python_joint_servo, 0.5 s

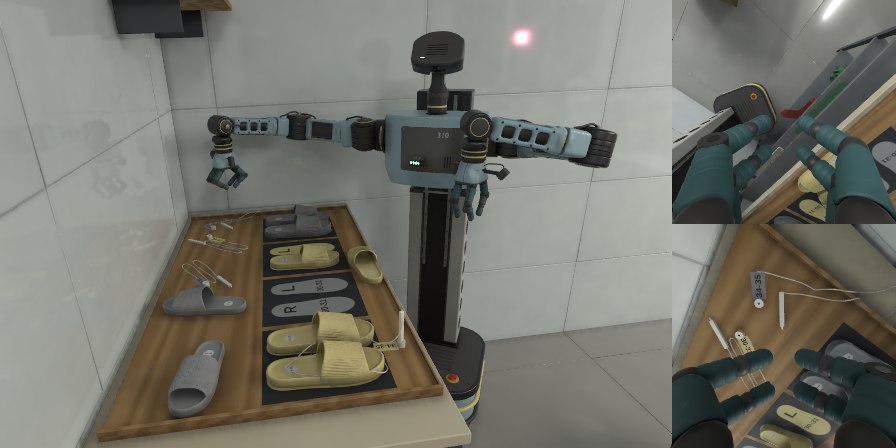R joints 84 103 -76 79 -90 98 1, 299 -660 157, 0 0 -100, -91 42 0, 18, tips 19 -17 109, 19 17 109, -19 17 109, -19 -17 109. L joints 96 49 -79 117 -79 102 50, 398 153 200, 0 -1 -100, 94 -35 0, 26, tips 19 21 131, 19 -21 131, -19 -21 131, -19 21 131. Torso joints 636. Base. Camera 1519 259 599, -86 -36 -37, -38 92 -3
right.servo_j([1.461, 1.805, -1.323, 1.380, -1.574, 1.712, 0.015])
right.gripper.move(0.018)
right.move_thumb(0.019, -0.017, 0.109)
right.move_index(0.019, 0.017, 0.109)
right.move_middle(-0.019, 0.017, 0.109)
right.move_ring(-0.019, -0.017, 0.109)
left.servo_j([1.681, 0.857, -1.377, 2.049, -1.373, 1.775, 0.865])
left.gripper.move(0.026)
left.move_thumb(0.019, 0.021, 0.131)
left.move_index(0.019, -0.021, 0.131)
left.move_middle(-0.019, -0.021, 0.131)
left.move_ring(-0.019, 0.021, 0.131)
torso.move(0.636)
base.move(0.000, 0.000, 0.000)

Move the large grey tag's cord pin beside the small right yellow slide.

right.servo_j([1.365, 1.803, -1.492, 1.395, -1.502, 1.458, 0.024])
left.servo_j([1.653, 1.139, -1.341, 2.095, -1.387, 1.814, 0.627])
left.move_thumb(0.019, 0.022, 0.131)
left.move_index(0.019, -0.022, 0.131)
